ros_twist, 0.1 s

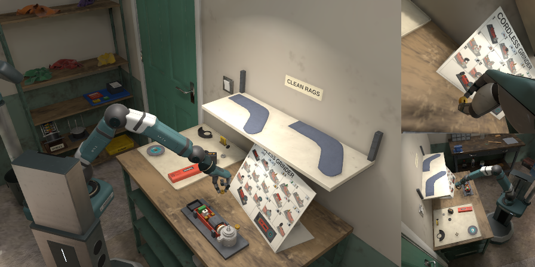R 250 -591 92, -13 -6 -99, 47 -88 0, 7, tips 15 32 125, 15 62 126, 6 45 63. Base. Camera -884 -861 1139, 80 26 -54, 29 -96 -2

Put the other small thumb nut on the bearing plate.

twist: {linear: {x: 0.002, y: 0.000, z: 0.004}, angular: {x: 0.00, y: 0.00, z: 0.00}}
gripper: {position: 0.000}
thumb: {thumb_x: 0.000, thumb_y: 0.000, thumb_z: 0.000}
index: {index_x: 0.000, index_y: 0.000, index_z: 0.000}
middle: {middle_x: 0.000, middle_y: 0.000, middle_z: 0.000}
cmd_vel: {linear: {x: 0.000, y: 0.000}, angular: {z: -0.34}}
